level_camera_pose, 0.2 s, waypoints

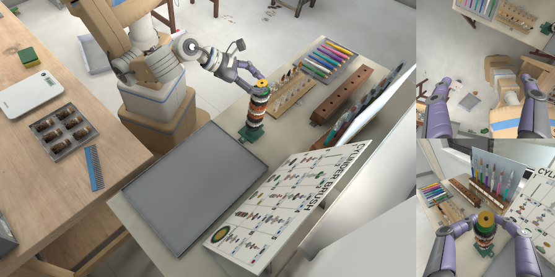R 154 555 558, 87 50 -1, -1 0 -100, 25, tips 0 -20 146, 0 21 147. L 197 325 1037, 0 100 0, -37 0 -93, 126, tips 0 75 146, 0 -74 147. Base. Camera 804, 0 83 55, 100 -1 0
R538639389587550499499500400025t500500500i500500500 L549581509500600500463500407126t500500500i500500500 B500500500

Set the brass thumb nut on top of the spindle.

R539636390586551493492500400010t500509497i500487496 B500500501
